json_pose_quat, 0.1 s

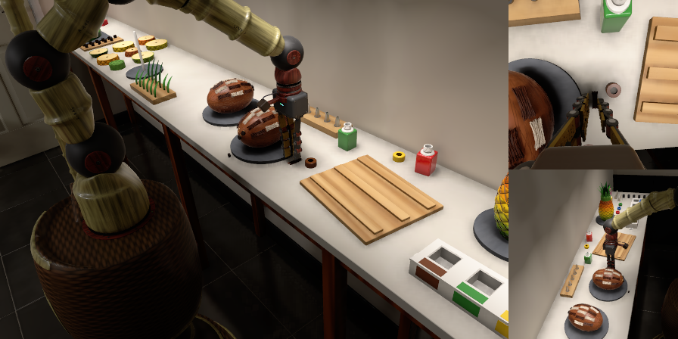R 523 -33 888, 1 0 -100, 11 -99 0, 18. Base. Camera 40 -921 1510, 31 77 -55, 89 -44 -11
{"arm": {"position": [0.523, -0.033, 0.888], "rotation": [0.000, -0.998, -0.056, -0.004], "gripper": 0.018}, "base": [0.000, 0.000, 0.000]}

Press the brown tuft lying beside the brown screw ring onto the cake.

{"arm": {"position": [0.523, -0.034, 0.887], "rotation": [0.000, -0.999, -0.054, -0.004]}}
